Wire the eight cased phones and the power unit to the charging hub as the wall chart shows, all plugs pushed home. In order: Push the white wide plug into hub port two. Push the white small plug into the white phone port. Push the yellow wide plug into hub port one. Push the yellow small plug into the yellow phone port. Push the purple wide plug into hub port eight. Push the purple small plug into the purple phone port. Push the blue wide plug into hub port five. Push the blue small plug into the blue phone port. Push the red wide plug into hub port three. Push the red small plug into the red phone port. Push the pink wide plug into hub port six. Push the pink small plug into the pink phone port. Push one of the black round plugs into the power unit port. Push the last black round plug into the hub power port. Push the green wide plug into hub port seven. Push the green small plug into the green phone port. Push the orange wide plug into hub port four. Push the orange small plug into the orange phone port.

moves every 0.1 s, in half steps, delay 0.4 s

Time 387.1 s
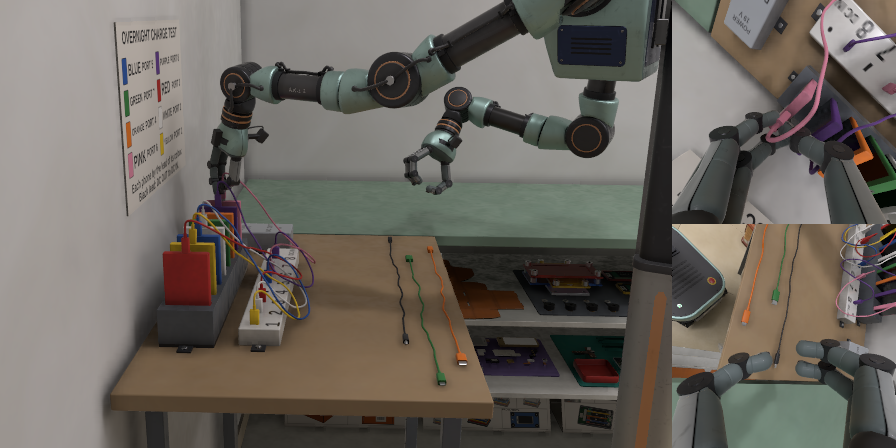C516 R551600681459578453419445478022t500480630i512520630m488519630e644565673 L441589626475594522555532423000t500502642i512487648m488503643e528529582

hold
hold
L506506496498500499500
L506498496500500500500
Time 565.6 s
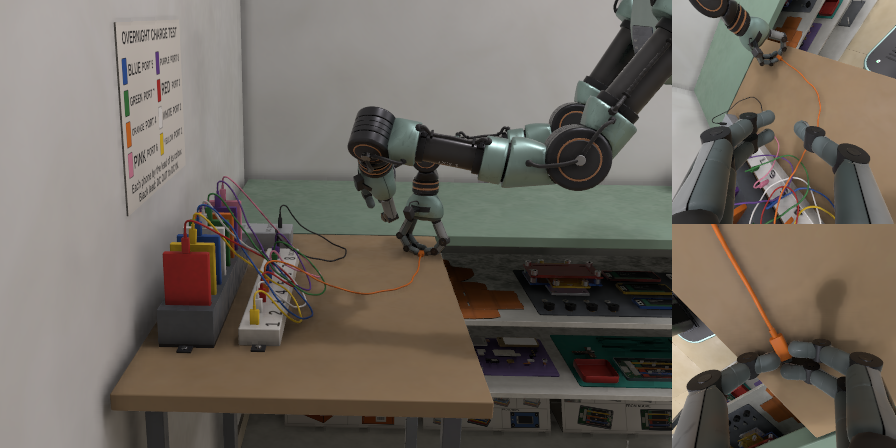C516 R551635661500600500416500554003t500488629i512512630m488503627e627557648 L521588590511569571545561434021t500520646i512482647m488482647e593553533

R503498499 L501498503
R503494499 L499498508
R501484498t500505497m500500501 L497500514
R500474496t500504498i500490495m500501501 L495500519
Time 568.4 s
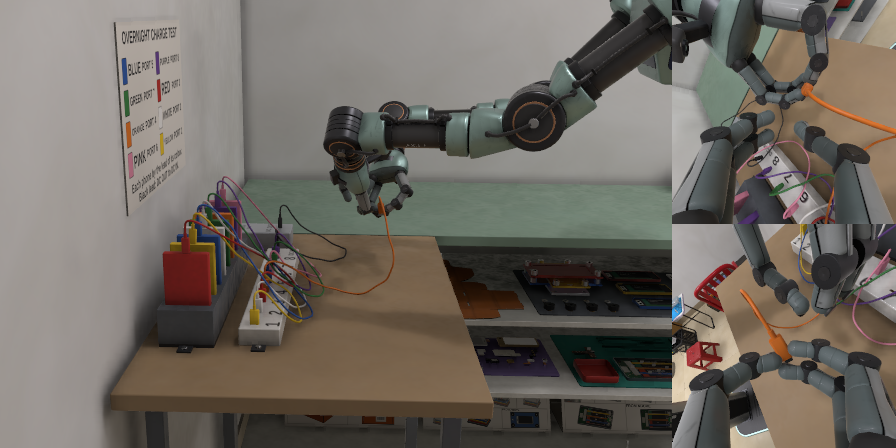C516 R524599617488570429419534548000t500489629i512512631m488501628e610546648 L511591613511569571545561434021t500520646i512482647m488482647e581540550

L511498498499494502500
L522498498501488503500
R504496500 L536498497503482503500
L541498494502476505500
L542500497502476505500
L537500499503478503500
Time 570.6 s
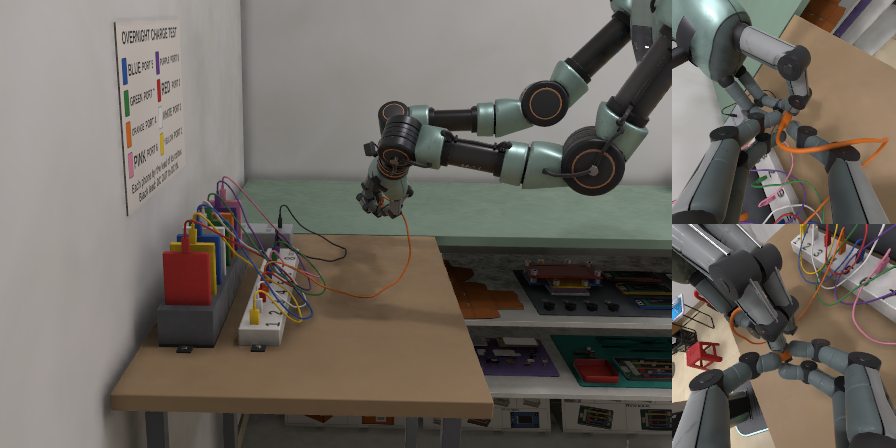C516 R524599617488570429419534548000t500489629i512512631m488502628e610546648 L522594613489568573557564449001t500511645i512489647m488497647e606557549

Lm500517489
Rt500504499m500500499
Rt500505498i500488492m500499499 L504500501
Rt500506498
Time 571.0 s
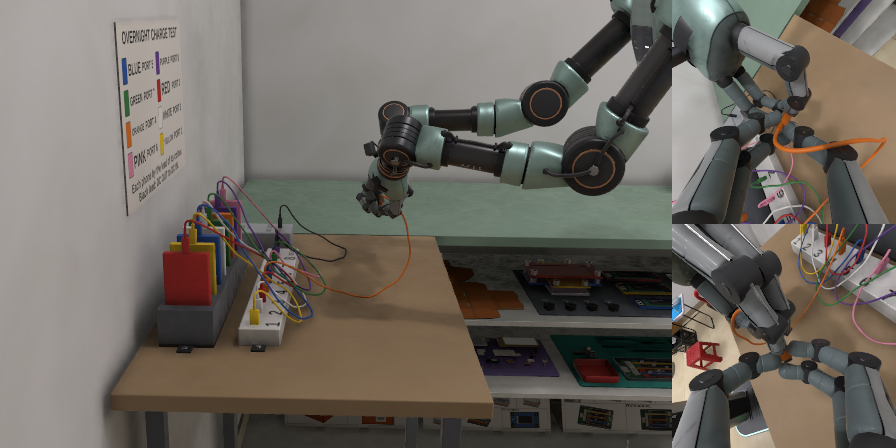C516 R524599617487570429419534548001t500489629i512512631m488502628e610546648 L522594613489568573557564449000t500506644i512490646m488502643e606557550

Rt500506497i500487491m500498499
hold
hold
Rt500503499i500493496m500500499
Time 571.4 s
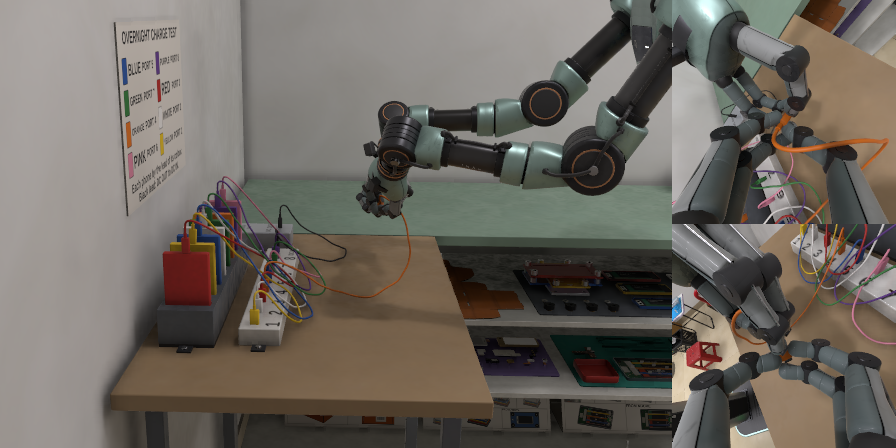C516 R524599617487570430419534548000t500489630i512512631m488502627e610546648 L522594613489568573557565449000t500506643i512490646m488503643e606557550

Rt500500501i500499500m500501500
Rt500498500i500501500m500502500
Rt500497500i500503500m500504501
Rt500496499i500503499m500505500
Rt500492500i500507499m500513502 L502498501
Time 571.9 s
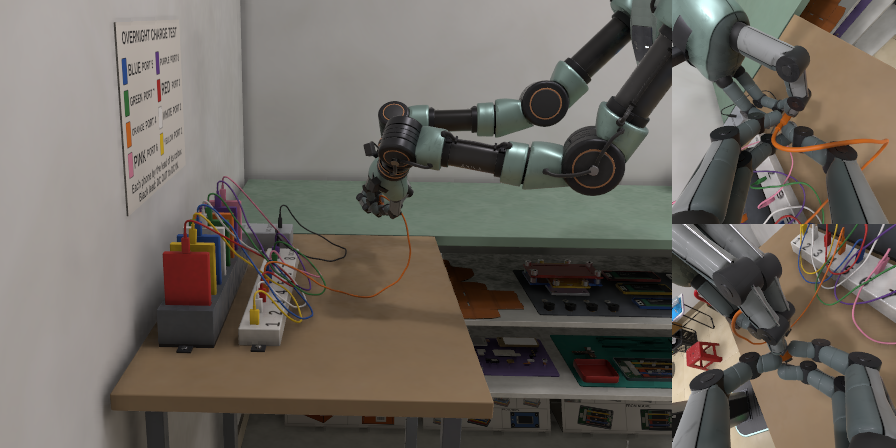C516 R524599617487570429419534548000t500489630i512512631m488501627e610546648 L522594613489568573557564449000t500506643i512490646m488503643e606557550

Rm500517503
Ri500503500m500516503
Rm500512503
Ri500499500m500503501
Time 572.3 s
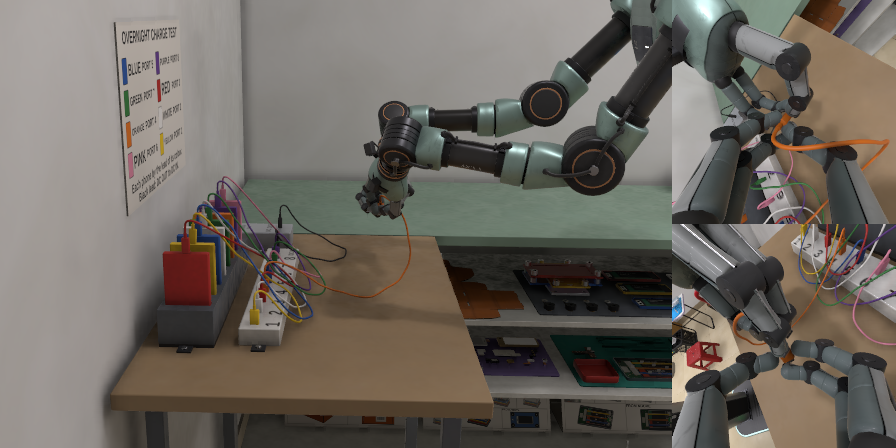C516 R524599617487570429419534548008t500486630i512515631m488505627e610546648 L522594613489568573557564449000t500506643i512490646m488503643e606557550

Rm500498501
Rm500497500
hold
Rm500499500
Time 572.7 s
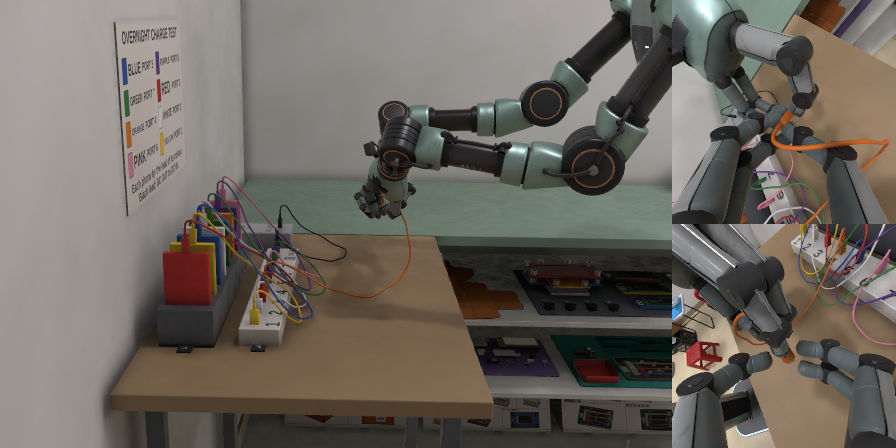C516 R524599617487570429419534548024t500480630i512520631m488522631e610546648 L522594614489568573557564449000t500506643i512490646m488503643e606557550

R505498504
R506502513
R507506522
R509508531
R510508536
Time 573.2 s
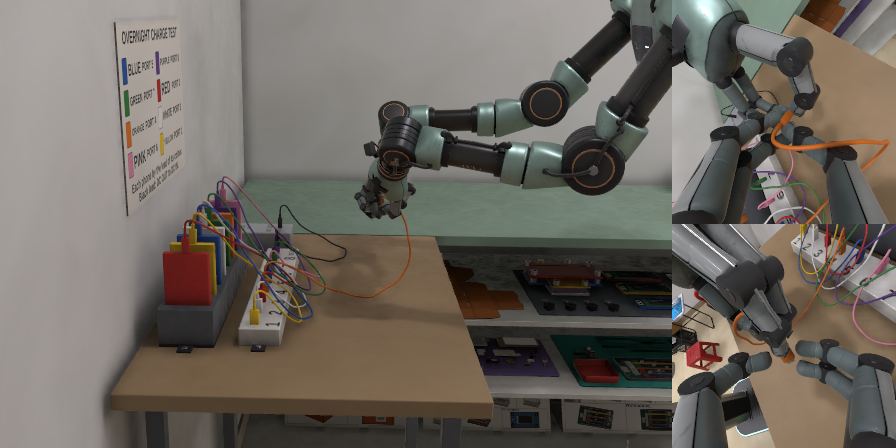C516 R524599617487570429419534548023t500479630i512519631m488520631e610546648 L522594614489568573557565449000t500506643i512490646m488503643e606557550

R508506529
R507502516
hold
R503498499
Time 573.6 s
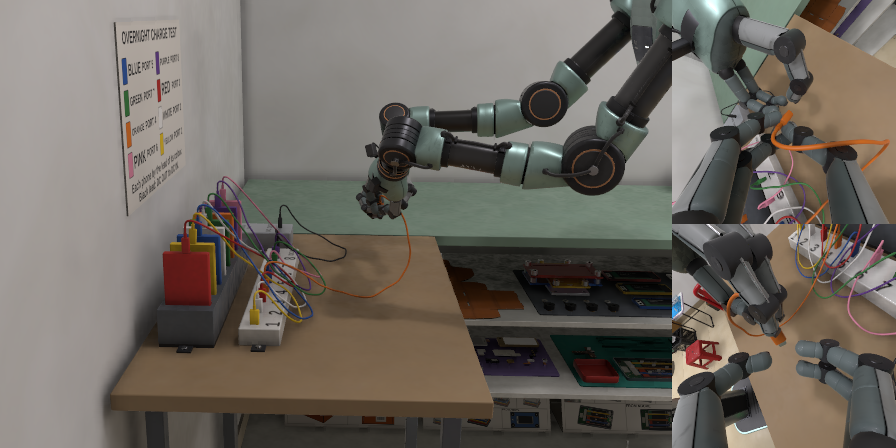C516 R526601623487570430419534548023t500479630i512519631m488519631e611546651 L522594614489568573557564449000t500506643i512490646m488503643e606557550

hold
R503498499
hold
hold
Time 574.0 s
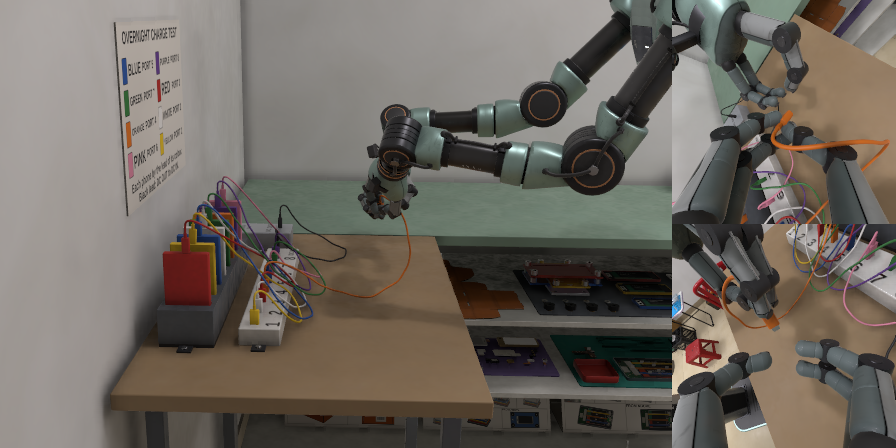C516 R526602626487570429419534548023t500479630i512519631m488519631e611546654 L522594614489568573557564449000t500506643i512490646m488503643e606557550

hold
B503499499
B512497498
B524493496
B536490493
B545488491
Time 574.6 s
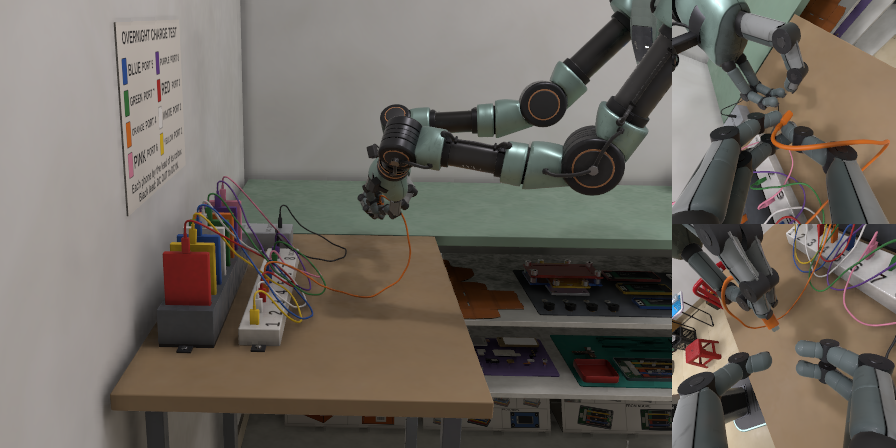C516 R526602626487570429419534548023t500479630i512519631m488519631e611546654 L522594614489568573557564449000t500506643i512490646m488503643e606557550

B550486490
B551485490
B548486491
B543488491
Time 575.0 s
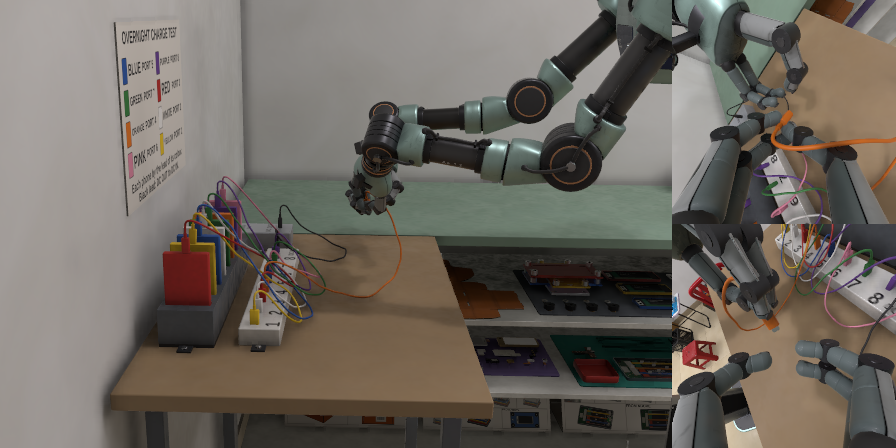C516 R517601633486570430420533549023t500479630i512519631m488519631e603546659 L513594621490567573556565448000t500506643i512490646m488503643e597557555

B534491493
B523494495
B511497498
hold
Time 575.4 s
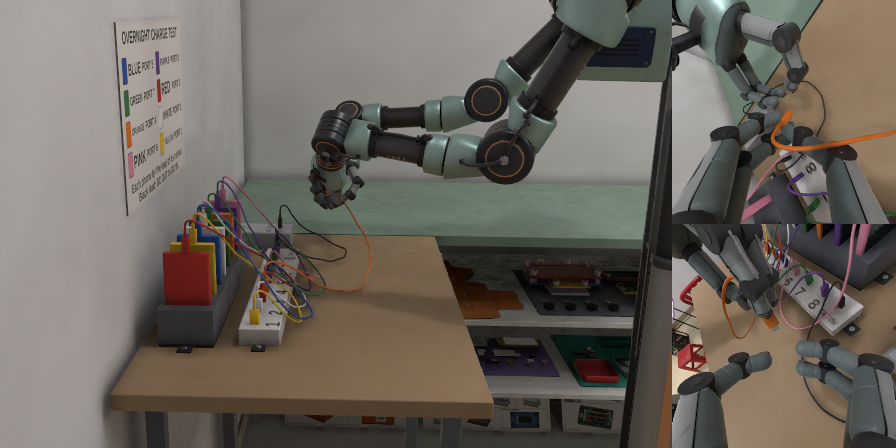C516 R498602650485570430421534551023t500479630i512519631m488519631e586546672 L493595637493568573554564446000t500506643i512490646m488503643e576557568

hold
hold
hold
hold
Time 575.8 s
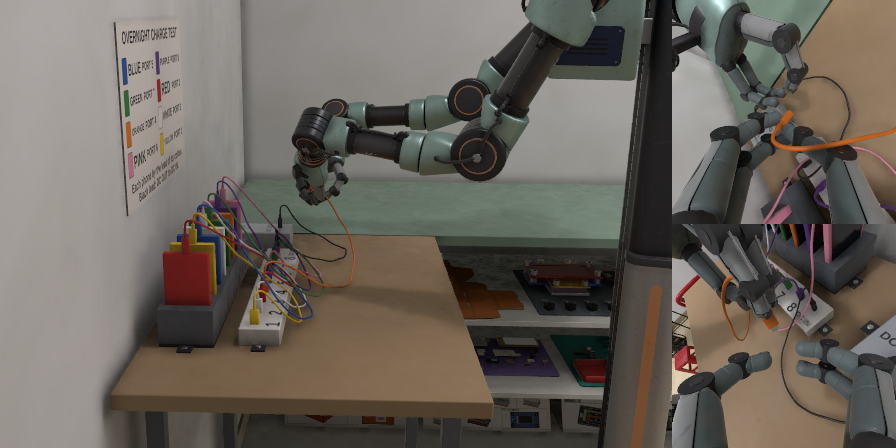C516 R491602656484570430422534552023t500479630i512519631m488519631e578547678 L486595644494568573554564445000t500506643i512490646m488503643e567557575

hold
hold
hold
hold
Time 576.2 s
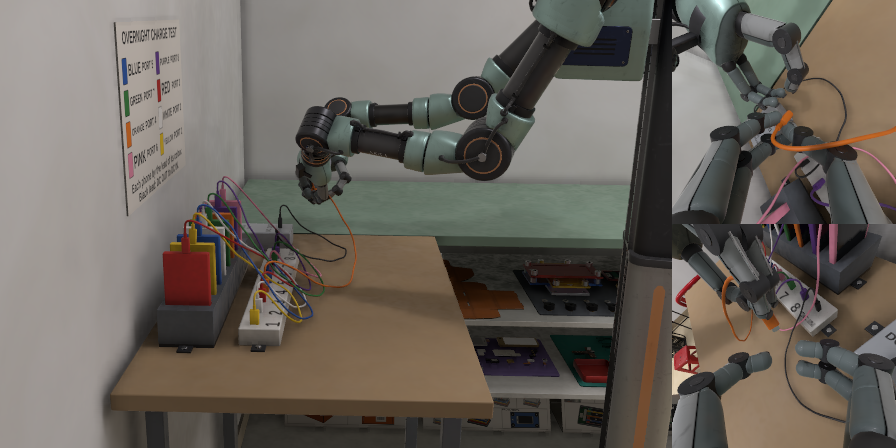C516 R492602655483570430422534552023t500479630i512519631m488519631e578546678 L487594643493568573553565446000t500506643i512490646m488503643e567557575

hold
R514500518504502500500t500493500i500508500m500507500 L490490481493498502500
R529504541511502500500t500486502i500516504m500516504 L476480463486496503500
R547508566517504500500t500484509i500519513m500519513 L461466440478494507500
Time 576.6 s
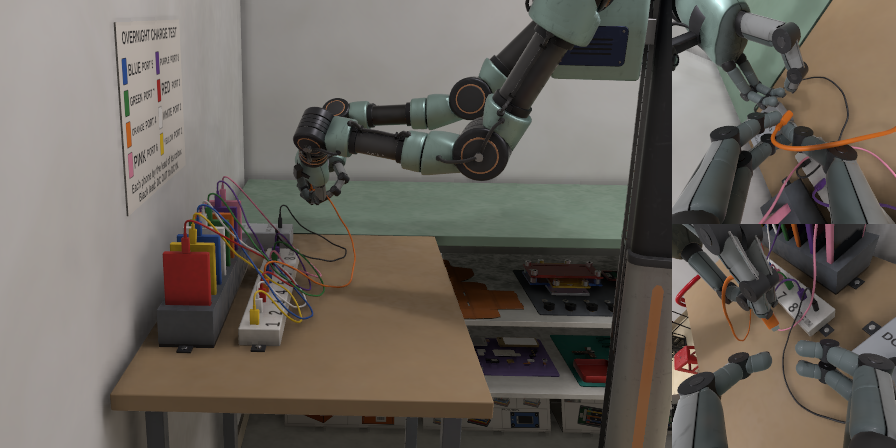C516 R491602655484570430422534552023t500479630i512519631m488519631e578546678 L486594643493568573554564445000t500506643i512490646m488503643e566557575

R559508579522506500500t500483514 L454458426471492508500
R572504584524506499500t500488511 L451454417469490509500
R577498579526504499500i500505504m500505504 L450454418469490509500
R582494575529504498500 L447456415469490509500
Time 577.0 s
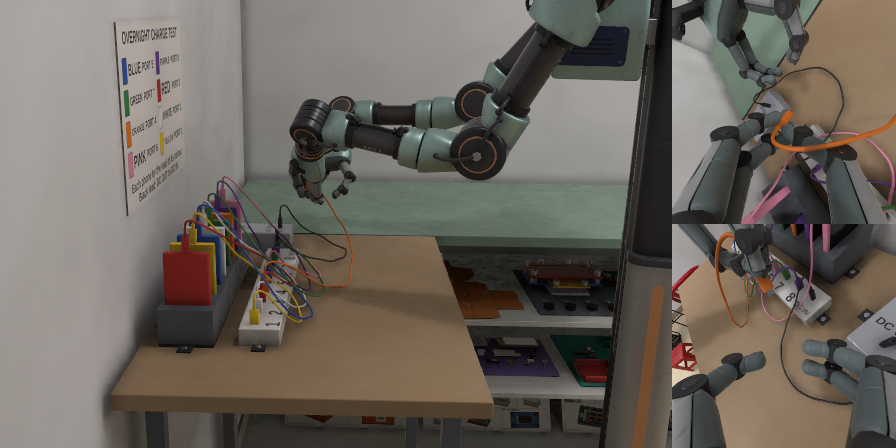C516 R495603661483573434422531555042t500470631i512529634m488529634e581549679 L483592638491572568554561442000t500506643i512490646m488503643e565557574

R583488567527504498500m500502501 L448458420469492507500
R588480560529502498500 L445462425469492507500
R593474553529500498500 L441470436474492507500
R597468544529498496500 L432490461483496504500
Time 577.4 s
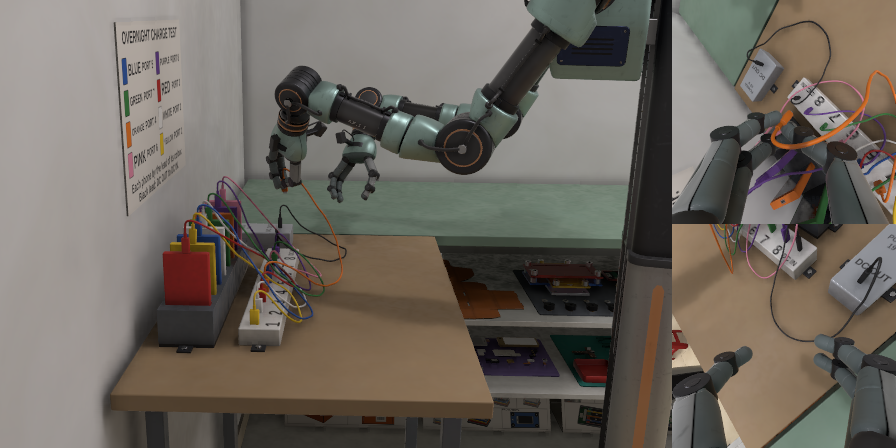C516 R511604679480585450425520563069t500456645i512542645m488542645e596557684 L471583620481585549554551433000t500506643i512490646m488503643e557554569

R596462535529498496500 L425508484493498502500
R598456525530498499500 L422518496
R592454517528496500500 L432520499
R579458512522496498500 L455520500
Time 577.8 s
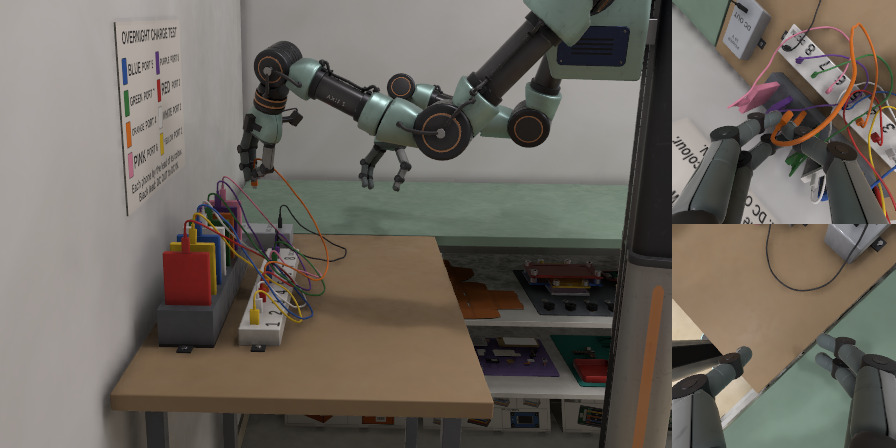C516 R530599692481593470426507567070t500456644i512543646m488543645e615562689 L458576604474592530556540427000t500506643i512490646m488503643e548548567

R557468507516498498500 L483516500
R529484503 L497508501501500503500
R511494500503498499500 L500500500
hold
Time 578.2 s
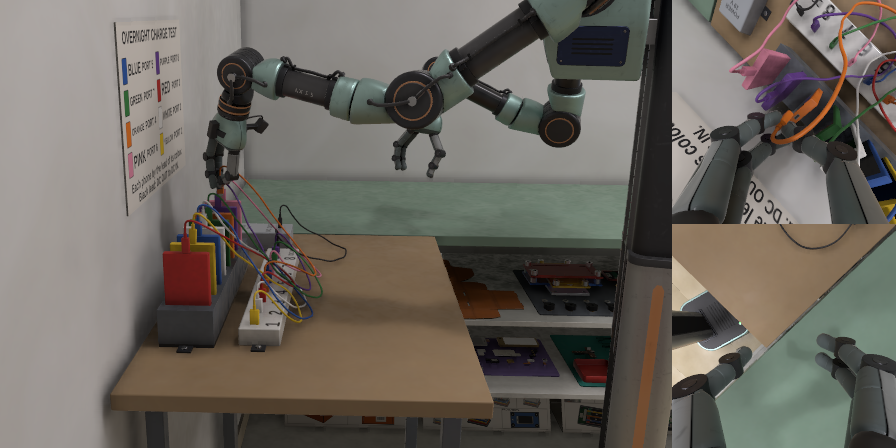C516 R551590698482598491425492566070t500456644i512543646m488543645e633562694 L442580603475592528556538427000t500506643i512490646m488503643e535535568

hold
hold
hold
hold
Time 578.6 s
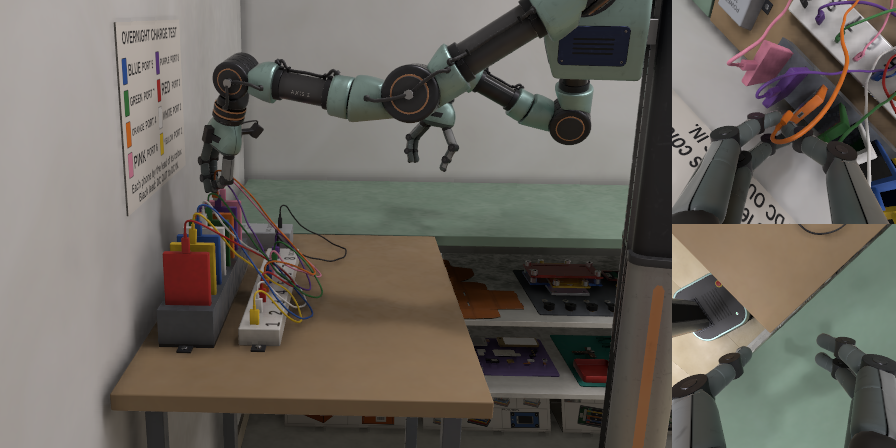C516 R556587699483598496424489564070t500456644i512543646m488543645e640561696 L440582604474592529556539427000t500506643i512490646m488503643e533533568

hold
L503498499
hold
hold
hold
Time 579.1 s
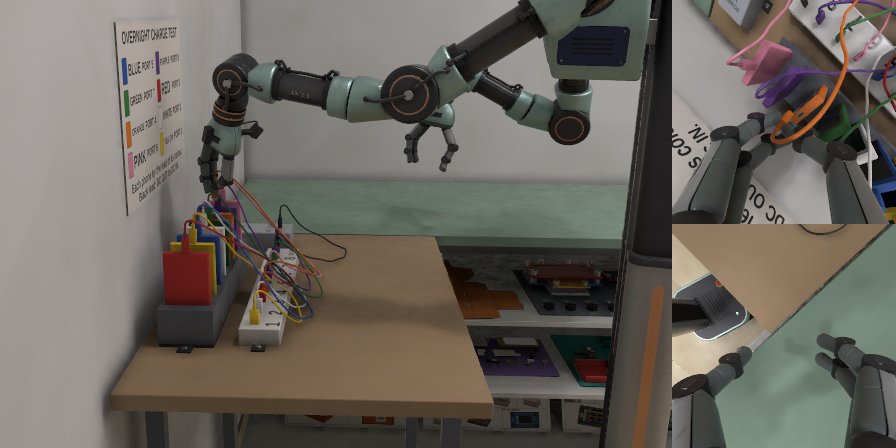C516 R556587699483598496424490564070t500456644i512543646m488543645e639561696 L440582604474592529556539427000t500506643i512490646m488503643e533533568

hold
L504500495
L503502493497498501500
L503504493
L503504493
L504504491498500499500
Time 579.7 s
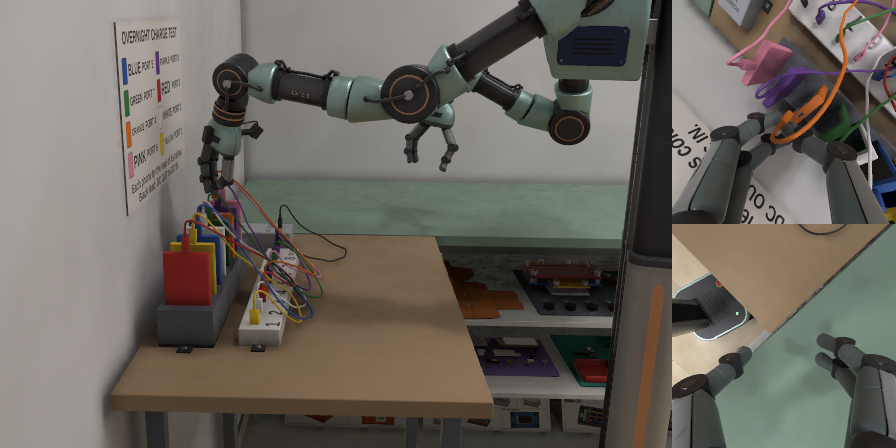C516 R556587699483598496424490564070t500456644i512543646m488543645e639561696 L440582604474592529556539427000t500506643i512490646m488503643e533533568

L503504493
L503502493497498501500
L503504493
L504506495
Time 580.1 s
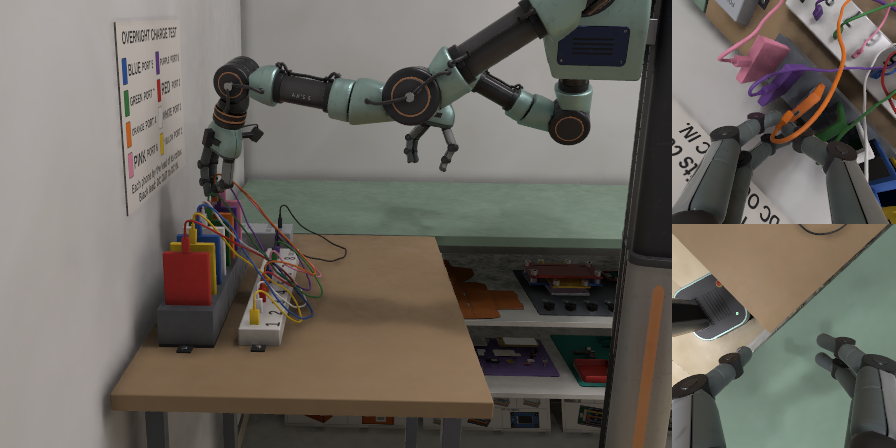C516 R556587699483598496424490564070t500456644i512543646m488543645e639561696 L440584602473592527556538427000t500506643i512490646m488503643e534534568

L503508497
L503508497
L503508499
L503508499
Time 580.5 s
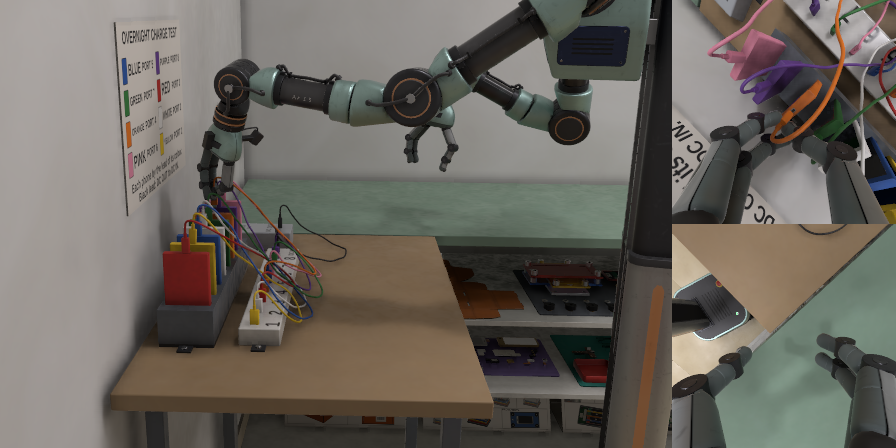C516 R556587699483598496424490564070t500456644i512543646m488543645e639561696 L440585601473593526557537427000t500506643i512490646m488503643e534534567

L503506499
L505506498
L506510496
L504512495
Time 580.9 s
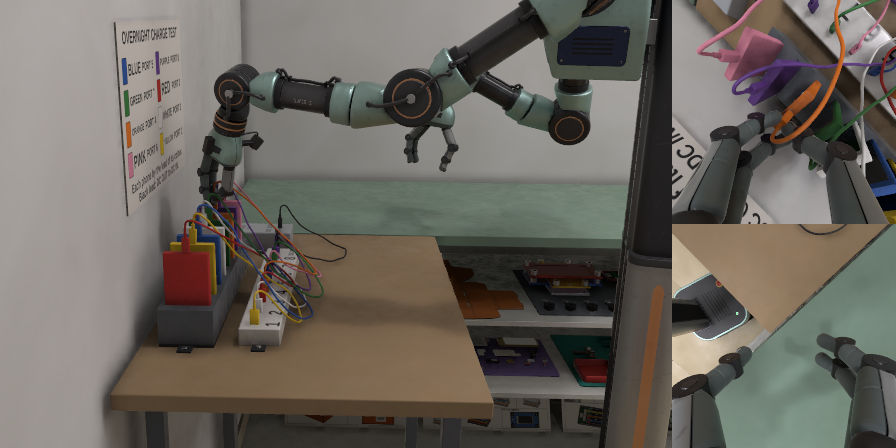C516 R556587699483598496424490564070t500456644i512543646m488543645e639561696 L440588601473593526557537427000t500506643i512490646m488503643e534534567

L506516496
L506520496
L506522496
L506522496
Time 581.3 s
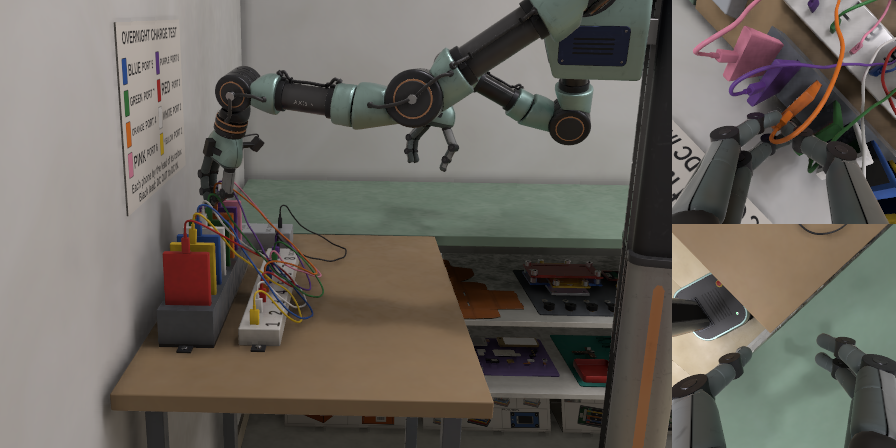C516 R556587699483598496424490564070t500456644i512543646m488543645e639561696 L441588601472592526557538427000t500505643i512489646m488503643e535535567

L506520496
L507520494
L507524494
hold
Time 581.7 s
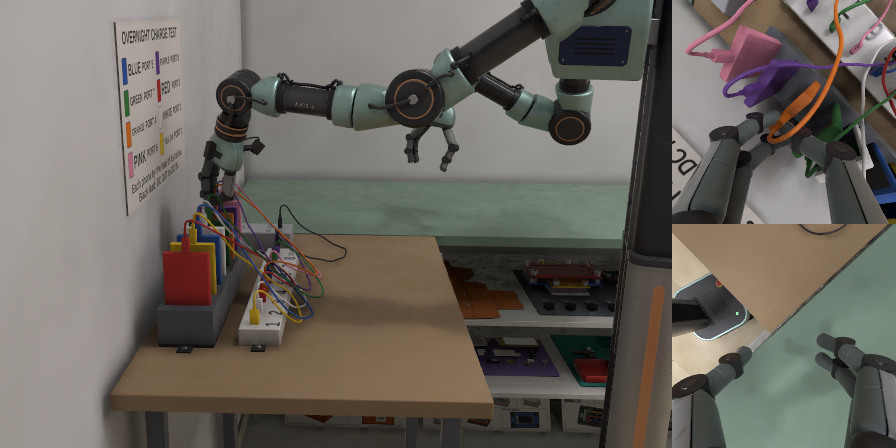C516 R556587699483598496424490564070t500456644i512543646m488543645e639561696 L441590600472592526557538427000t500503642i512488647m488503643e535535567

hold
L505508498498500499500
L505498498500500500500
L505498498
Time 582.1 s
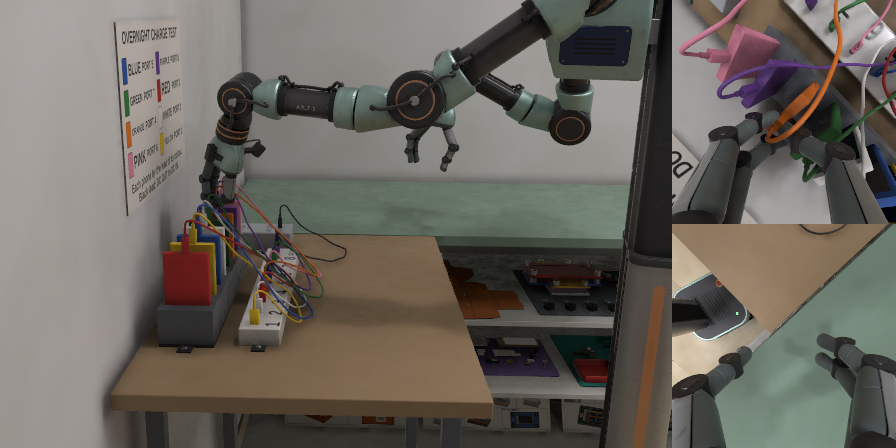C516 R556587699483598496424490564070t500456644i512543646m488543645e639561696 L441590600471592526556538427000t500502641i512487647m488503643e535535567

Lt500479487m500515491
Lt500487492i500520490m500507495
Lt500503500i500506496m500491501
L503500499t500515504i500496499m500480504
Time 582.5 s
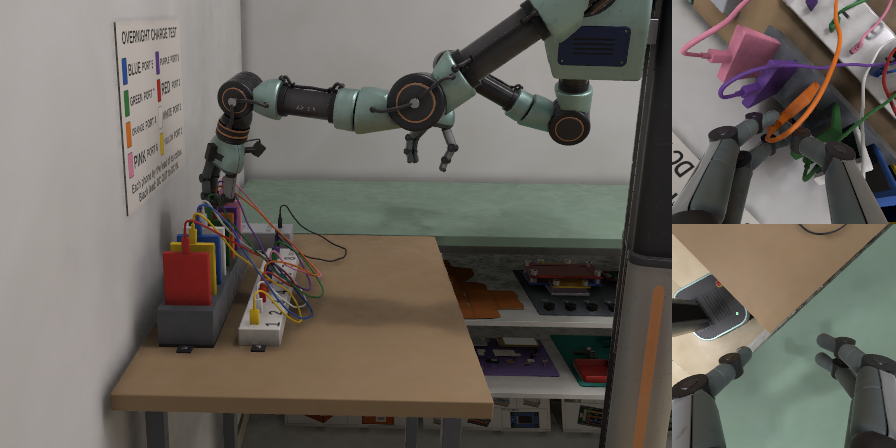C516 R556588699483598495424490564070t500456644i512543646m488543645e639561696 L441590600471592526556539427000t500502641i512487647m488503643e536536566

Lt500517504i500494500m500481504
Lt500517504i500494500
L503496499t500507501
Lt500501500i500499500
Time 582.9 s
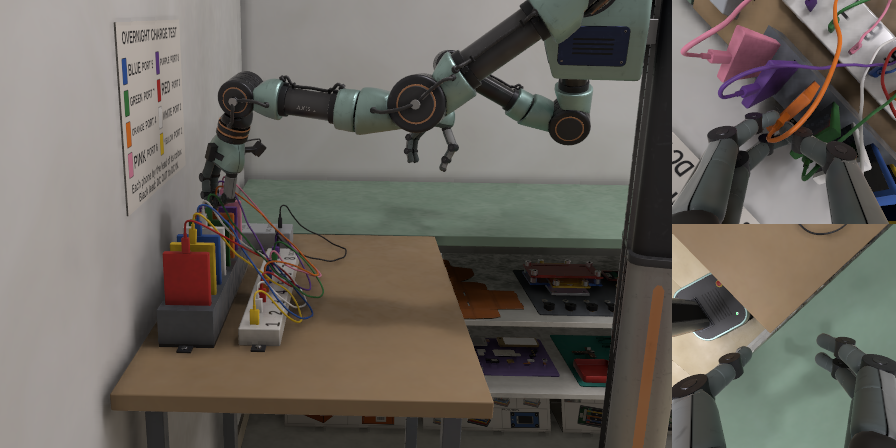C516 R556587699483598496424490564070t500456644i512543646m488543645e639561696 L441590600471592526556538427000t500504641i512487647m488499643e536537566

Li500501500m500499500
hold
hold
hold
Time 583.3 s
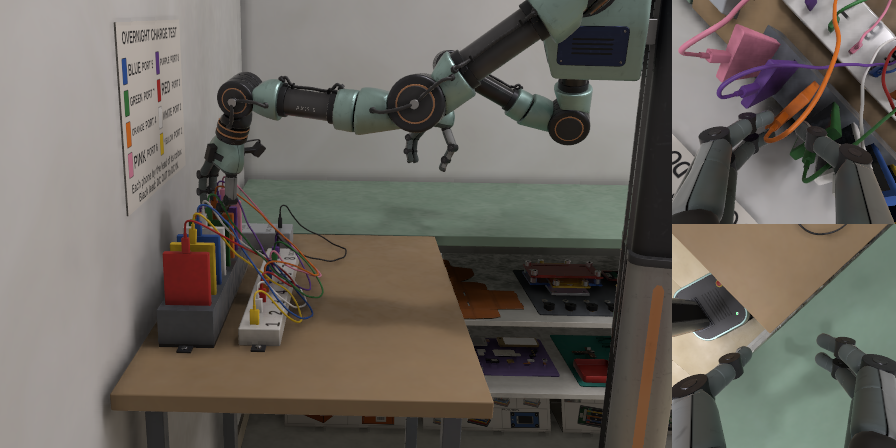C516 R556587699483598496424490564070t500456644i512543646m488543645e639561696 L441590600472592526556538427022t500521646i512481647m488483647e536536566

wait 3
L506498496
L507498492499500497500
L511478489
L515454489500500500500
L527444491501498503500
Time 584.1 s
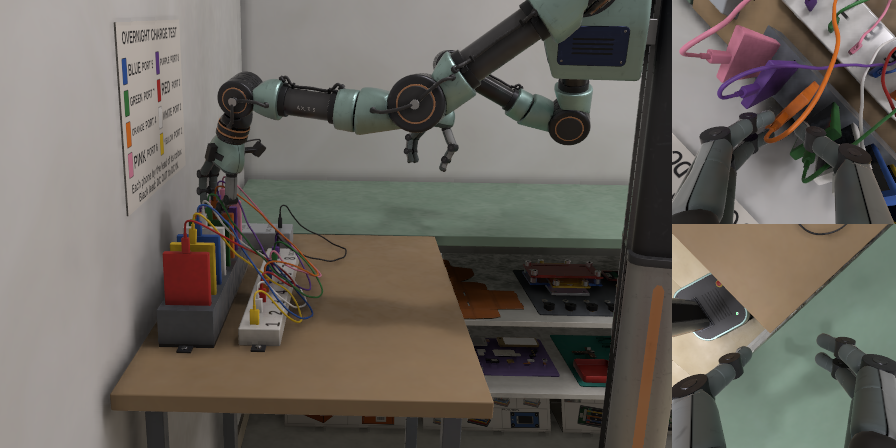C516 R556587699483598496424490564070t500456644i512543646m488543645e639561696 L441590600471592526556538427021t500520645i512482647m488482647e536536566

L540448501502496501500
L558458516501490496500
L575468527502486494500t500504500i500496500m500495500
L583482519503480493500t500512500i500487500m500487500
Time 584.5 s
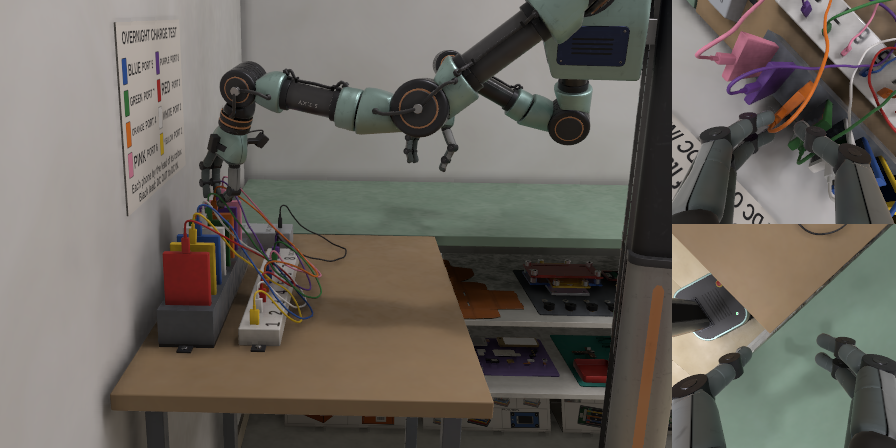C516 R556587699483598496424490564070t500456644i512543646m488543645e639561696 L444584598472592526557538427021t500520645i512482647m488482647e537538565

L584496500502474490500t500520500i500479500m500479500
L583506479502470488500t500520500i500479500m500480500
L582512461502468488500
L580516449503466486500
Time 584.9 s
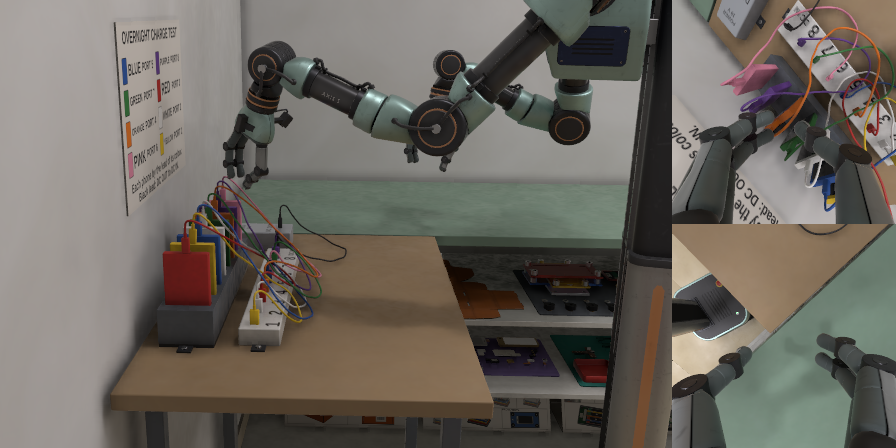C516 R556587699483598496424490564070t500456644i512543646m488543645e639561696 L457576602471593525564538433025t500522645i512480647m488480647e545546566

L578516449503466486500m500497500
L580516449503466486500
L581516452503466486500
L579516451503466486500
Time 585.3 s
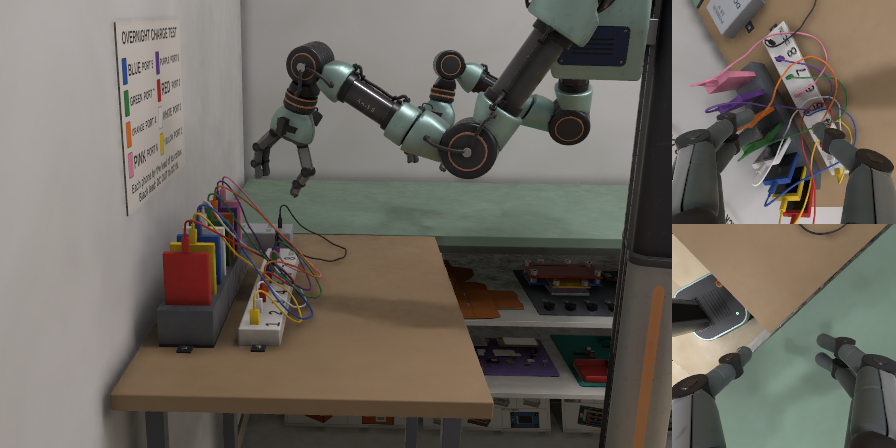C516 R556587699483598495424490564070t500456644i512543646m488543645e639561696 L475578596474594520580533450067t500542646i512459647m488459647e558555565

L582516450503466486500
L582516450503466486500
L580516449503466486500
L575514452503468486500
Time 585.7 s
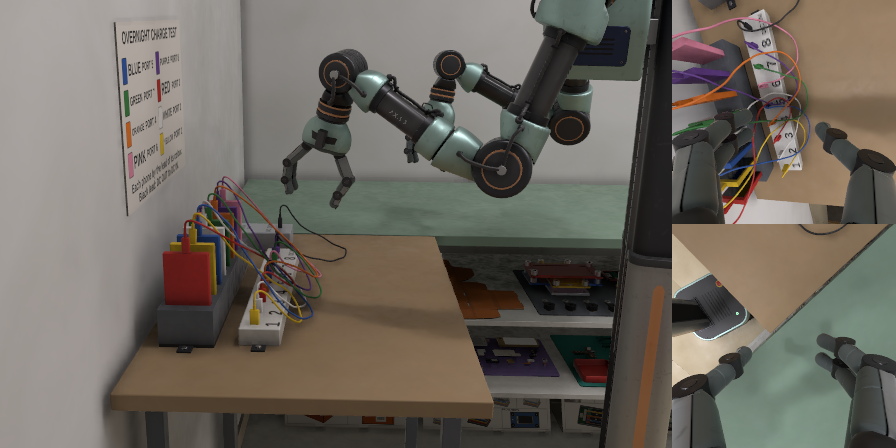C516 R556587699483598495424490564070t500456644i512543646m488543645e639561696 L492581585478596517593526473069t500544645i512457647m488457647e571562555

L569512456502470488500
L554510467504476491500
L537506478502484494500
L517502489
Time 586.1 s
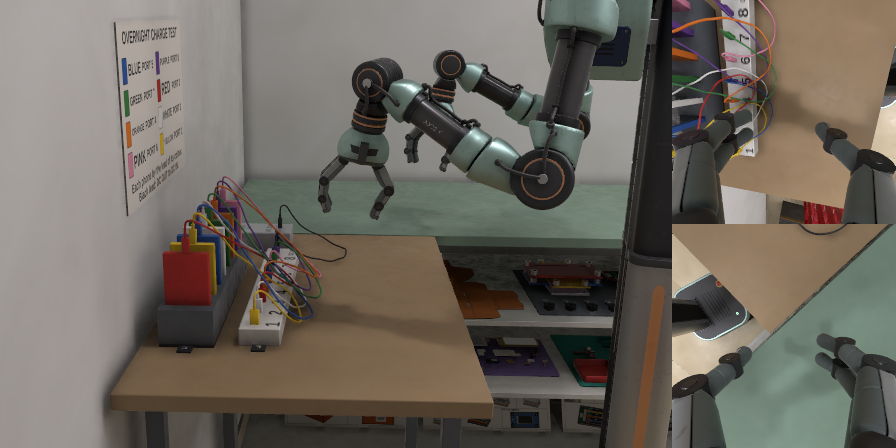C516 R556587699483598495424490564070t500456644i512543646m488543645e639561696 L509585574484598514599517499069t500544645i512457647m488457647e583564540

hold
L502500501501500498500
hold
L503498499
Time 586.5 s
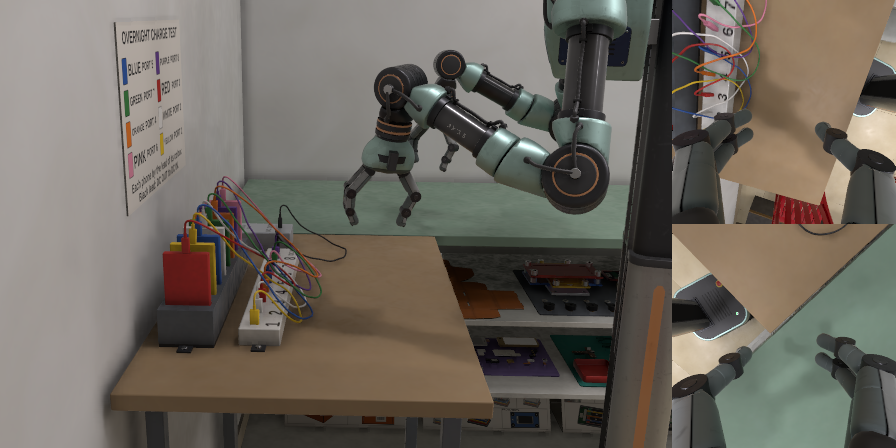C516 R556587699483598496424490564070t500456644i512543646m488543645e639561696 L519587568487598513598511515069t500544645i512457647m488457647e591560525

hold
hold
hold
hold
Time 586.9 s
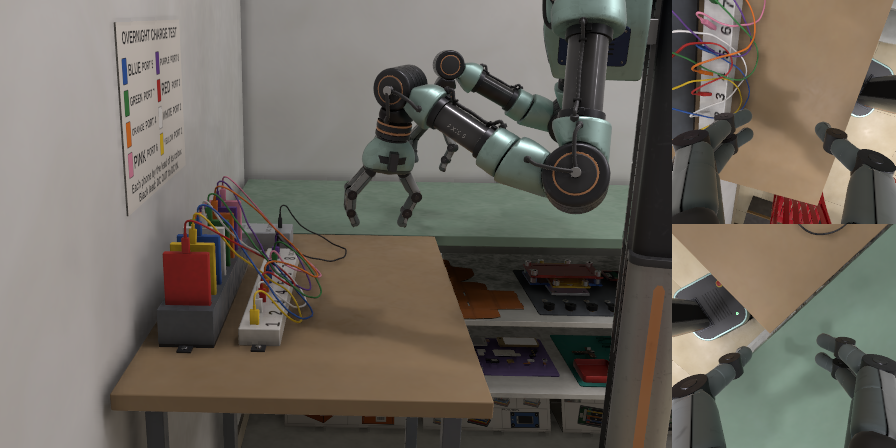C516 R556587699483598496424490564070t500456644i512543646m488543645e639561696 L519587568488598513598510515069t500544645i512457647m488457647e591560524

hold
hold
hold
hold
